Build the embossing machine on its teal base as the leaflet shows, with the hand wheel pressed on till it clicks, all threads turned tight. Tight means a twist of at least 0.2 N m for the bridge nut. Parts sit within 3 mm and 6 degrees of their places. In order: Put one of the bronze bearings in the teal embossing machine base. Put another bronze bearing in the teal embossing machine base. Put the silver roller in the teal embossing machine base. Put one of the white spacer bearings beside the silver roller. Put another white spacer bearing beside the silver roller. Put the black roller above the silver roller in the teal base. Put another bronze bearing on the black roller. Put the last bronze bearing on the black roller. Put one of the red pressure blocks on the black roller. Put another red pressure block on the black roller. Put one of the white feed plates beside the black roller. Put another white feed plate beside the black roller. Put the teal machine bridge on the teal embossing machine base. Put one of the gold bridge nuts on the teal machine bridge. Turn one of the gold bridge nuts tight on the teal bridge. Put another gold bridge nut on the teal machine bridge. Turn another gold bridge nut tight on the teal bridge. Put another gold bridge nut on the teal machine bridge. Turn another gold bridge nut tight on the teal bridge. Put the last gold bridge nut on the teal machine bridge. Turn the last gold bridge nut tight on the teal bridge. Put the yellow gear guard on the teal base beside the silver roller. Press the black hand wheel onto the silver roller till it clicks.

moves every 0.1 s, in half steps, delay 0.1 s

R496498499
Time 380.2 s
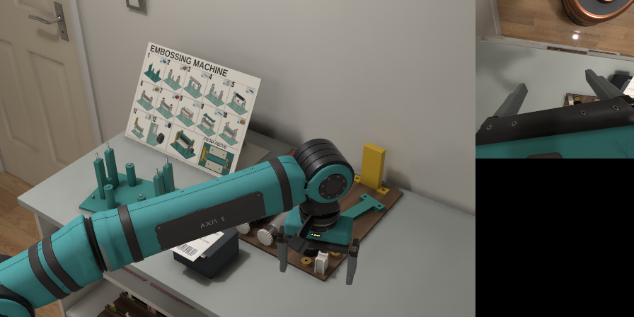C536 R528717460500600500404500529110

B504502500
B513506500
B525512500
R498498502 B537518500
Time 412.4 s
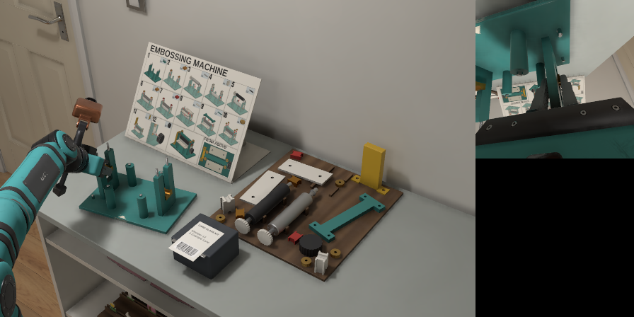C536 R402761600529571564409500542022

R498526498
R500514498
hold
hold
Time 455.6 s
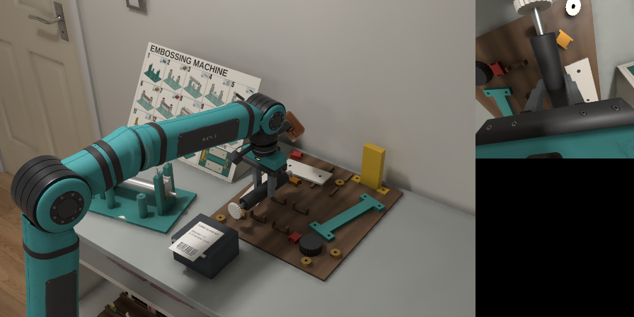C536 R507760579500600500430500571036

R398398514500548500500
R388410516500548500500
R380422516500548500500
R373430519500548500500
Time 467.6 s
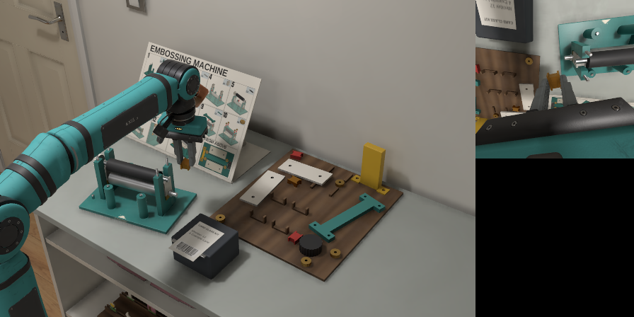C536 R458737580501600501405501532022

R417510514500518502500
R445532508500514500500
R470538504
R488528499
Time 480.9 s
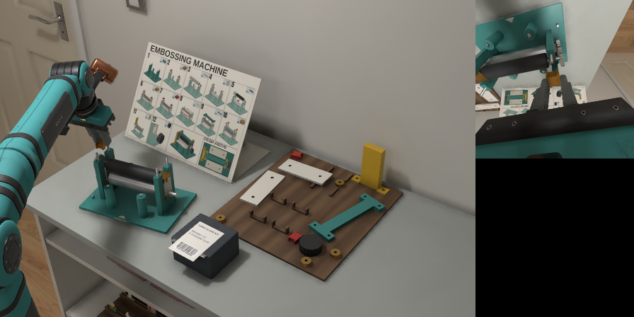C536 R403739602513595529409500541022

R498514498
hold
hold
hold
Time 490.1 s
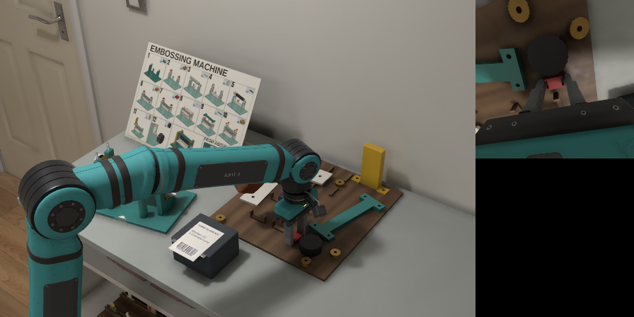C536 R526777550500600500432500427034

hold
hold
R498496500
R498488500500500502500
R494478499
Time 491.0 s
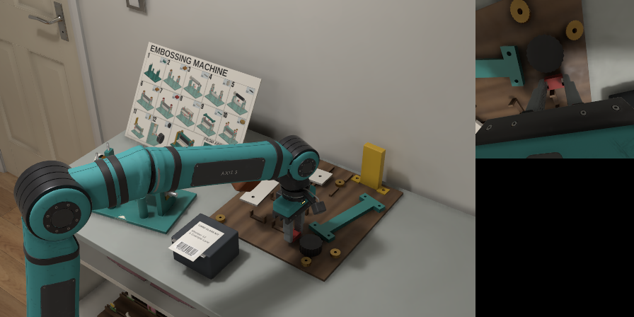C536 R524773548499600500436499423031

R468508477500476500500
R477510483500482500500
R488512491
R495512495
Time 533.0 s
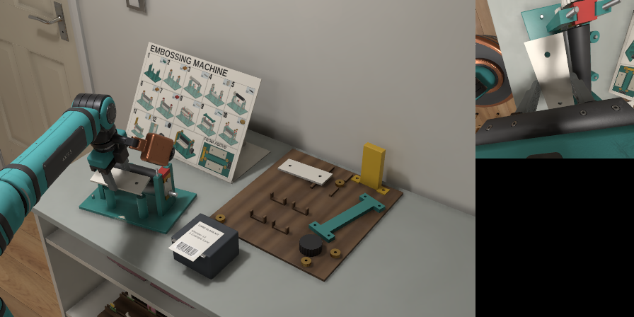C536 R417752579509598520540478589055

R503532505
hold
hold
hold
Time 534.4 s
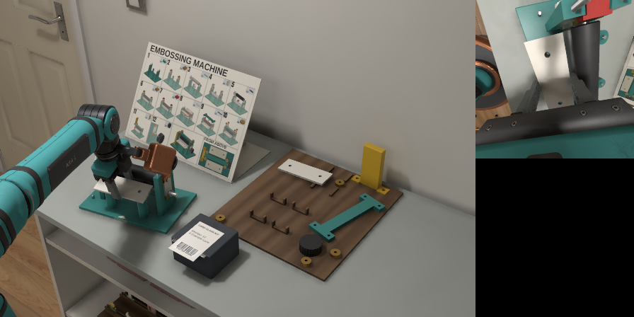C536 R418757580509598520540478589055

R500506500
R500504500
R500502500
R500502498
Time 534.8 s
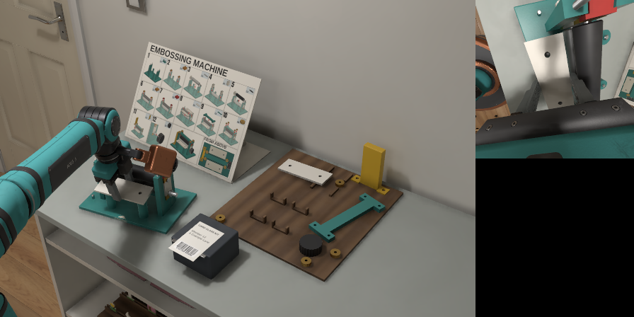C536 R418759580509598520540478589055

hold
hold
hold
R500498500500500500510
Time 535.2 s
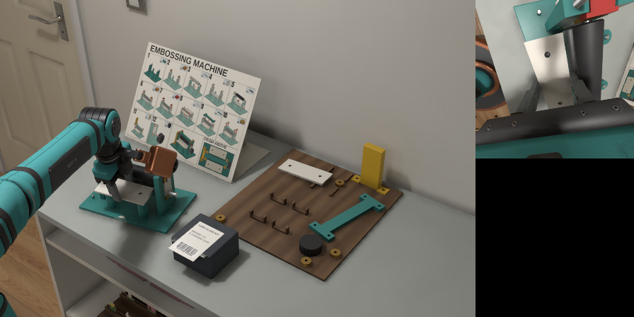C536 R418759580509598520540478589055

R500498500500500500504
R500498500
hold
R498496498
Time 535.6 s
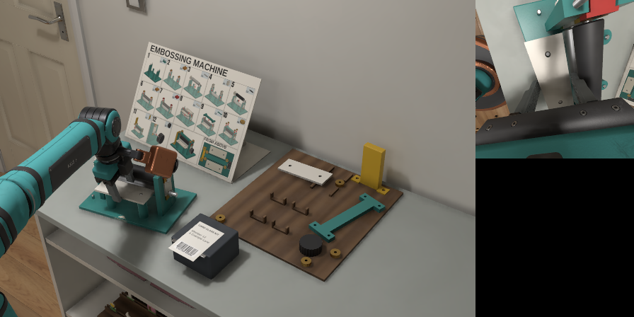C536 R418759580509598520541478589059

R498486498
R498472498
R500450498
R504432501
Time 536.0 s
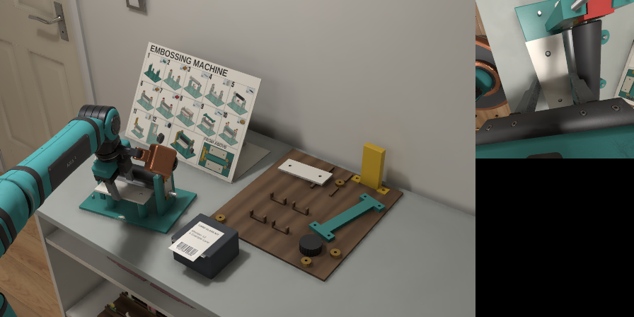C536 R418756579509598520541478589058

R521424507500502500500
R542426515498504500500
R571434524496504499500
R595438531496506499500
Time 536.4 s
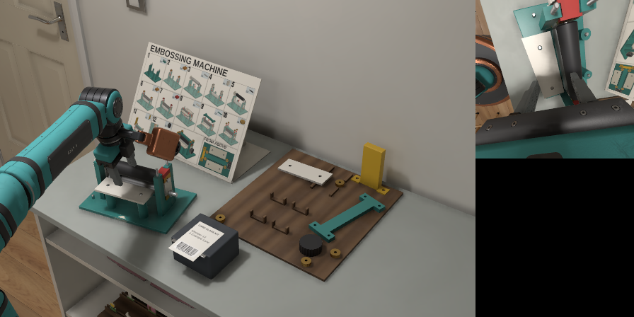C536 R423744582509598519542479588059

R614446540494506501500
R624450542494508501500
R627458545494508501500
R630462543494508501500
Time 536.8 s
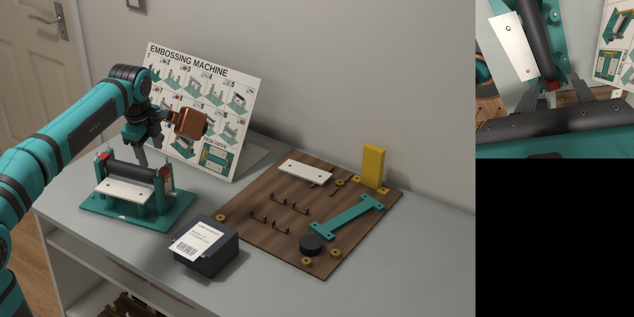C536 R440737588509598515545482588059

R630466543494508501500
R632468544494508501500
R631472546494508499500
R631476546494508499500
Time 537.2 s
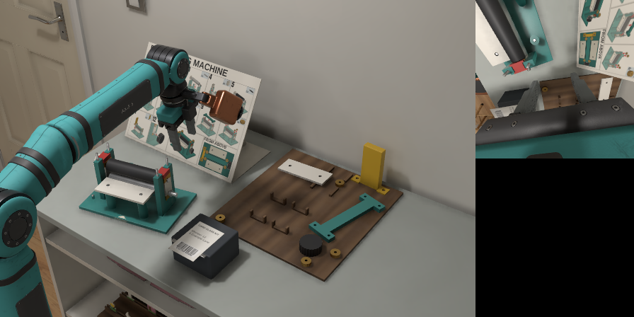C536 R464731596509599511549486586059

R631480546494508499500
R631484546494508501500
R631488546494508501500
R631494546494508501500
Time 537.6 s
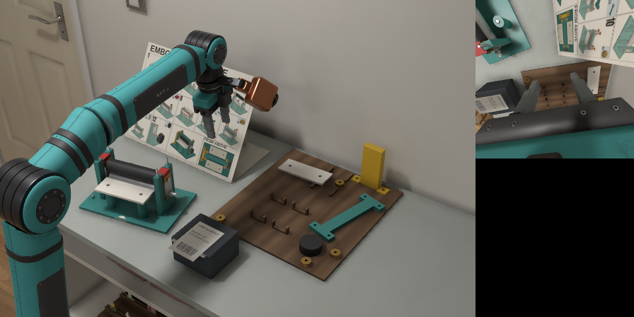C536 R486728604509599507553490584059

R631498546494508501500
R631504546494508501500
R631512546494508501500
R629522545494506501500
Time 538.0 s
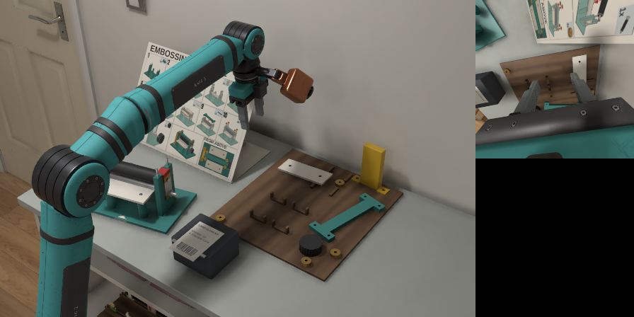C536 R507729612508600503557493582059

R623538544496506501500
R616554540496506501500
R597578534494508501500
R576598525494508501500
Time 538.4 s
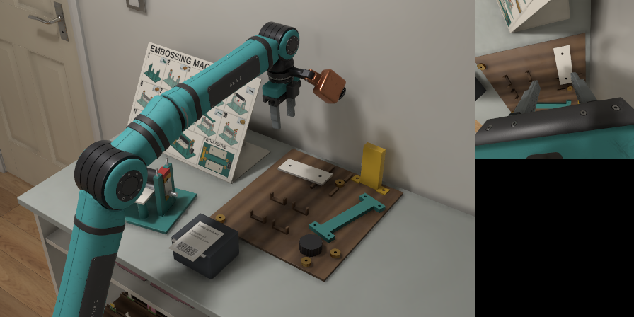C536 R527737618507600499560496580059

R546618516
R523628507498504500500
R506624501
R500612498
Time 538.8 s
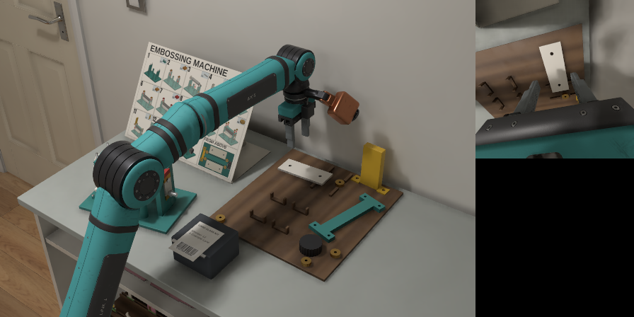C536 R533757621506600497562499578059

R498586498
R498558498
R496530499
hold
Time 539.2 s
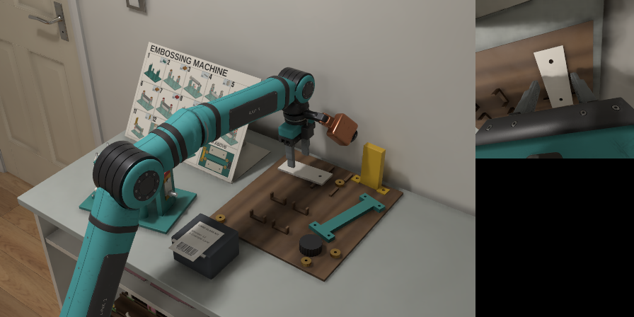C536 R534769621506600497562498578059

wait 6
R496496499
hold
hold
R498496500500500500505
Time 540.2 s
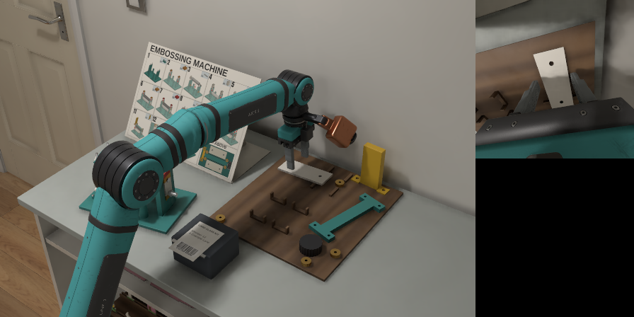C536 R533770621506600497562498578059

hold
hold
hold
R498500498
R498508498
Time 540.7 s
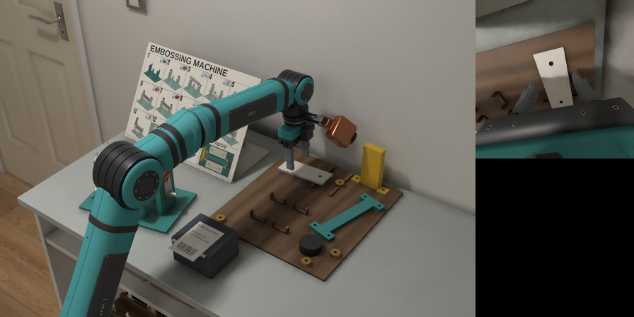C536 R533770621506600497562498578064

R498518498500500502500
R498528500
R498530500
R498524500
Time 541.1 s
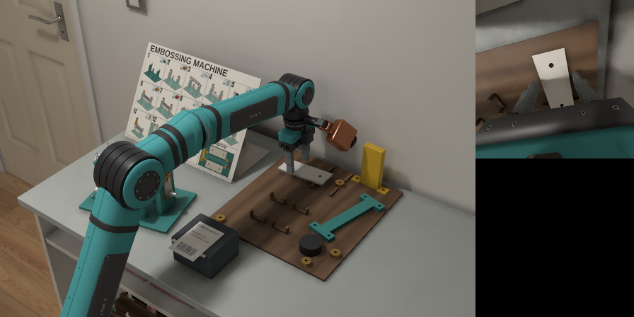C536 R533774621505600497562499578064

R496514499
hold
hold
R498498498
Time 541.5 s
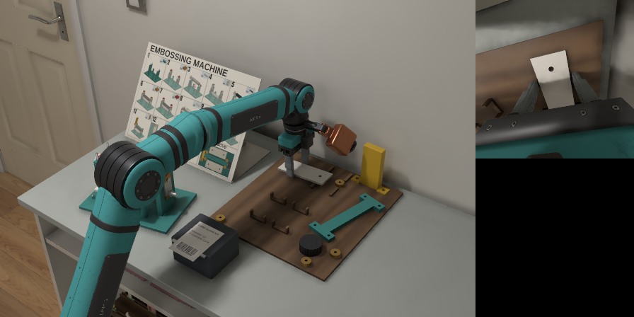C536 R533776621505600497562499578064

hold
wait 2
R498498500500500500460
R498498500500500500460
R498498500500500500460
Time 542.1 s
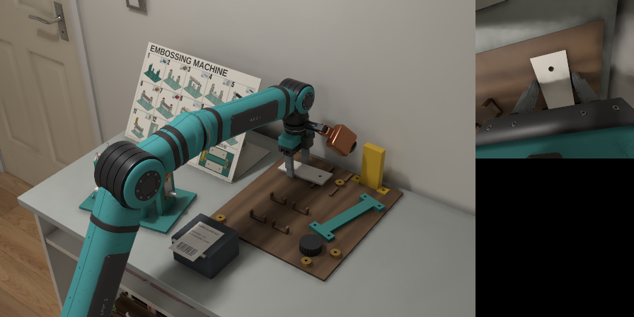C536 R533776621505600497562499578056

R496496499500500500490
R496494499500500500490
R497486497500500500490
R498470498
R498442498
R498414500
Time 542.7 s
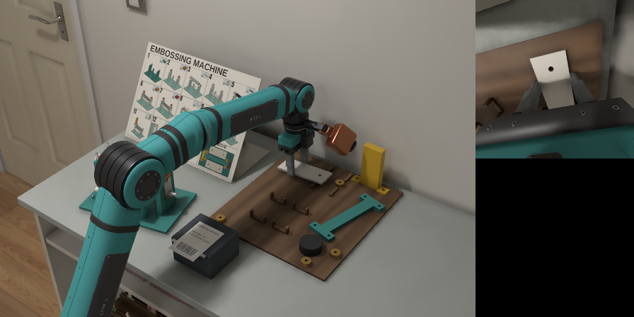C536 R533774621505600497562499578055

R498386500
R498368500
R497358497
R493356496500498502500
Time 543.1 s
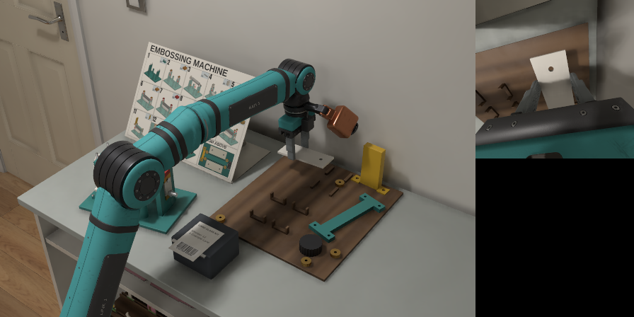C536 R533756621505600497562499578055

R480358496497496503500
R466362497497494505500
R442372493495494505500
R418386490495492505500
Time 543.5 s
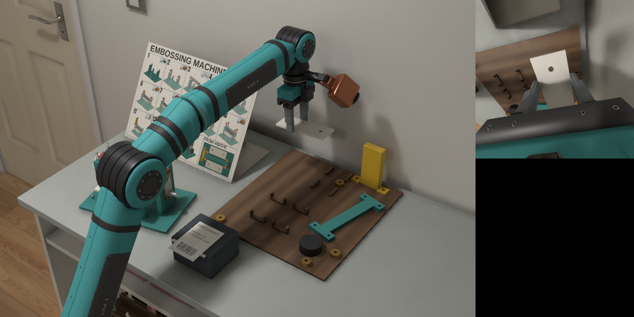C536 R531737621504600496561501579055

R394406489495492505500
R376430487494492507500
R366454487494494507500
R360474485494494507500
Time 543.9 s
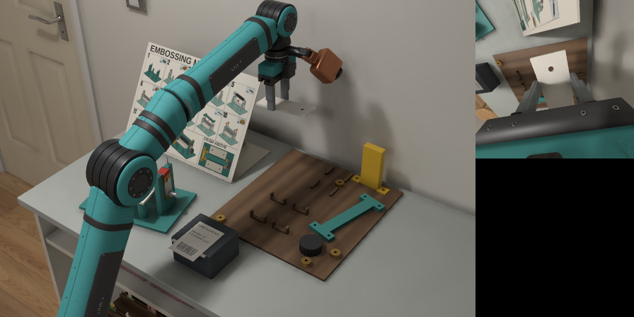C536 R514720619501600493557505582055

R356490484495494505500
R356502484495492505500
R356514484497492505500
R358522485496492507500
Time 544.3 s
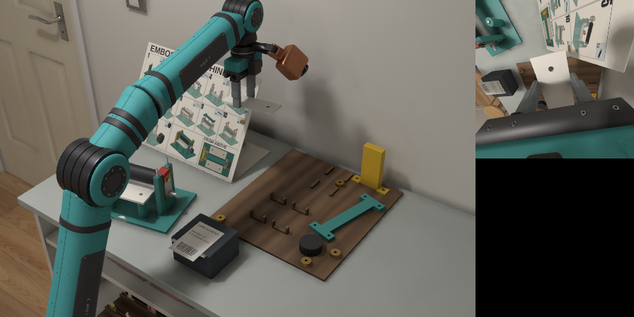C536 R491718617498599490554509584055

R358530483494494507500
R360534483494494507500
R362540484494494507500
R364544484494492507500
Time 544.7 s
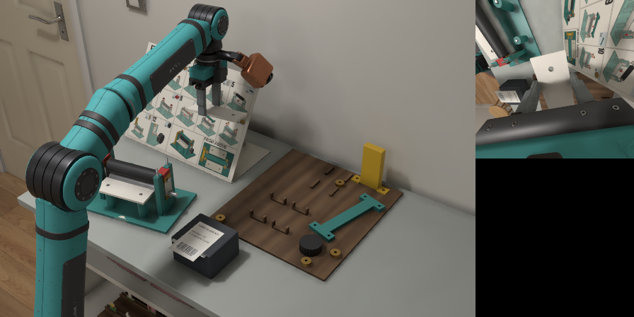C536 R468724614495599487550514585055

R366550485495492505500
R369556483495492505500
R371562482495494505500
R375566480496494507500
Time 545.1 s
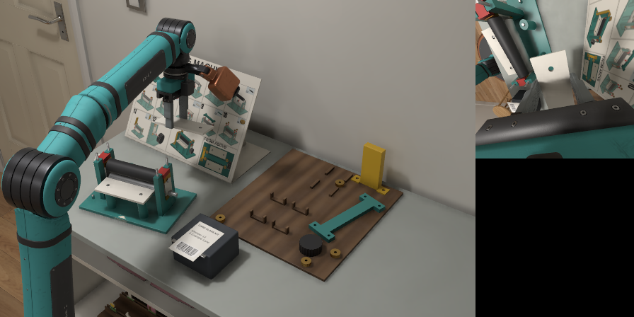C536 R446733612493598483546518587055

R383572482497494505500
R398576481497494505500
R424580481495494503500
R453578481497496503500
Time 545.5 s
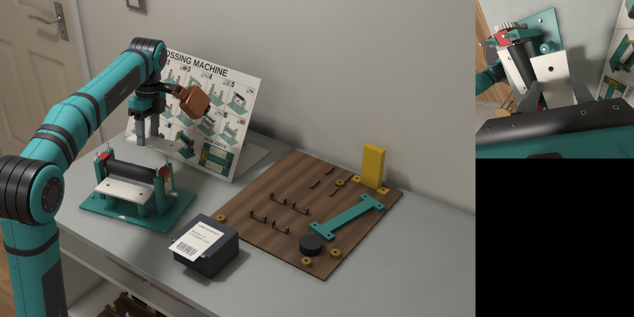C536 R428745609491598481542521588055

R475566484
R489548487
R496526491
hold
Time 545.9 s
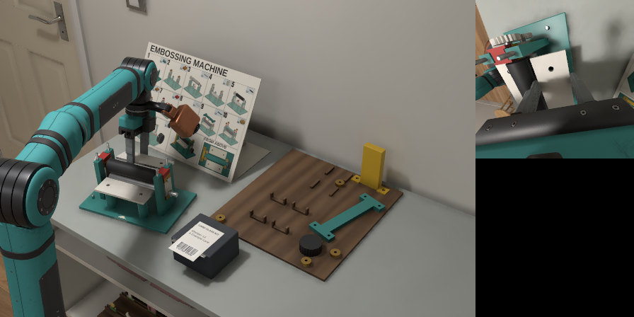C536 R423755607490597480541523588055

hold
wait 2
R498498498
hold
R500500498
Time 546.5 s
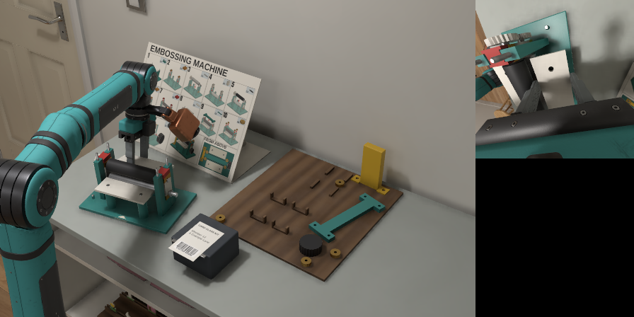C536 R423756607490597480541522588055

hold
hold
R501502496
R499506496500500498500
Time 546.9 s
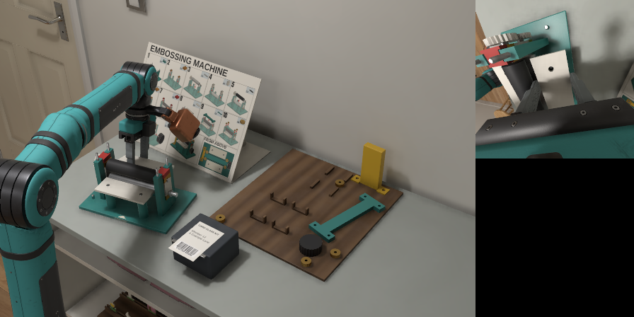C536 R424757607490597480541523588055

R499508496
R499506496
R499504496
R499504496
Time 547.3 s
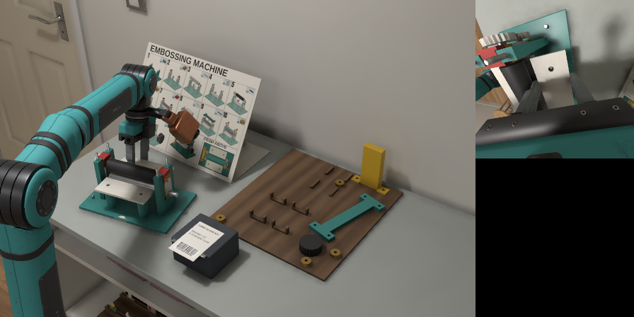C536 R424758606491598480541522589055

hold
R498502498
hold
hold
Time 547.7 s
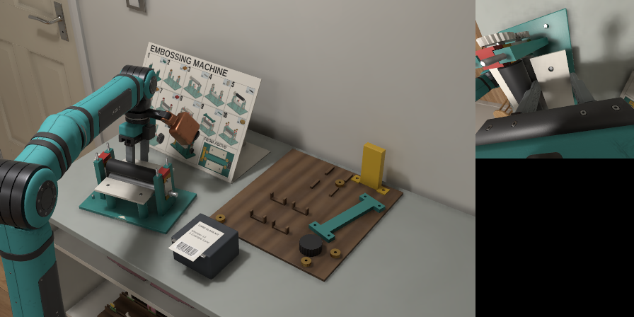C536 R423759606491598480541522589055

R500500498500500500510
R500500498500500500504
hold
hold
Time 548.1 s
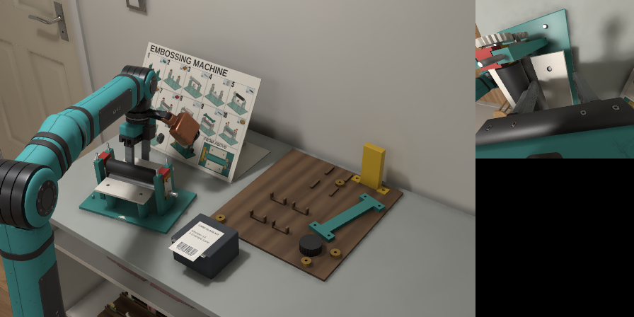C536 R424759607491598480541522589059

R498496498
R498486498
R498472498
R498448498
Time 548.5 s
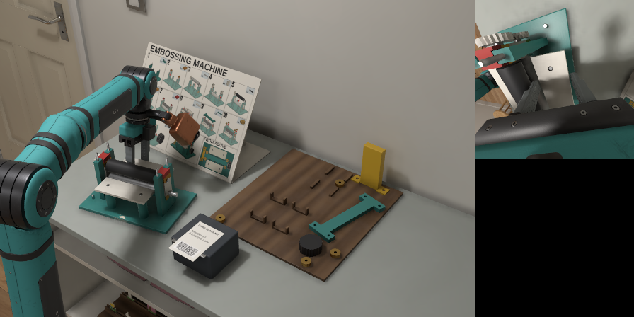C536 R424759606491598480541522589059

R501430496
R517426489
R539432482
R573446475
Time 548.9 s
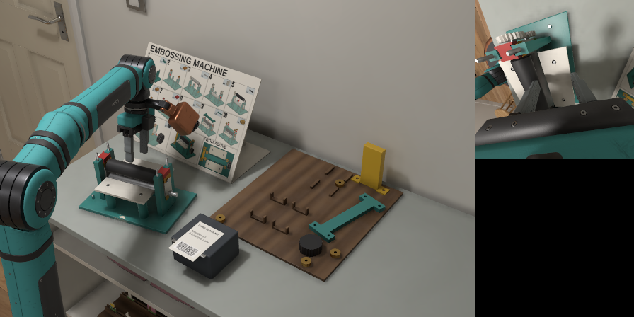C536 R425748605491598480541522589059

R601454469
R619462461
R630466457
R633472456
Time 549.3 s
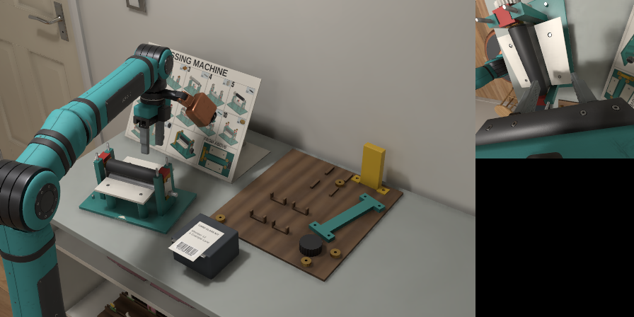C536 R441741601491598480541522589059

R635478456498498498500
R637482457499494496500
R639486455500486492500
R641488456501476488500
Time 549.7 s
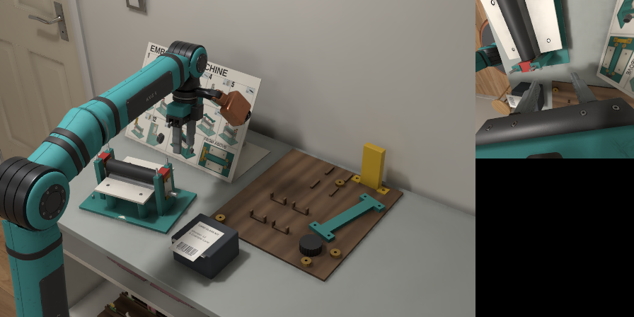C536 R460738595491598480540522589059

R641492456502466484500
R641494456504460482500
R643498458504458480500
R643502458504458480500
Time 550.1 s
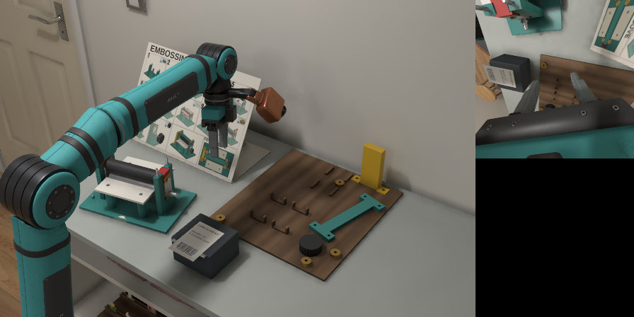C536 R486737587502598481524518595059

R643506458506458481500
R642510460506458481500
R640512459508458481500
R638516461508456481500
